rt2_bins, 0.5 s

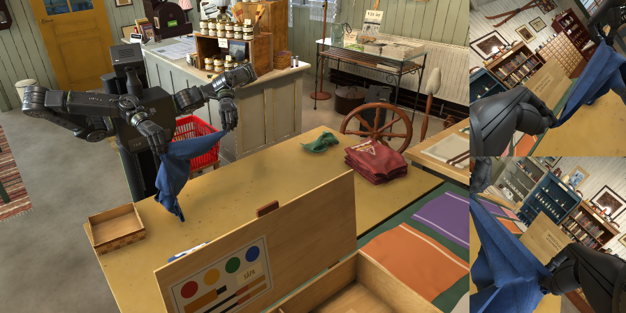R 500 -54 301, 38 9 -92, 89 23 39, 0, tips 14 32 104, 18 44 106, 3 40 106, -10 38 102, -23 40 92. L 500 191 303, 35 -17 -92, -83 40 -39, 0, tips 10 -41 102, 18 -39 104, 3 -43 106, -11 -38 102, -23 -40 92. Base. Camera 1544 -347 888, -75 41 -52, 51 85 -8

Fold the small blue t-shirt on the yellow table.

0 128 128 156 128 128 128 255 128 128 128 128 128 128 128 128 128 128 128 128 128 128 128 128 129 155 128 128 128 255 128 128 128 128 128 128 128 128 128 128 128 128 128 128 128 128 128 128
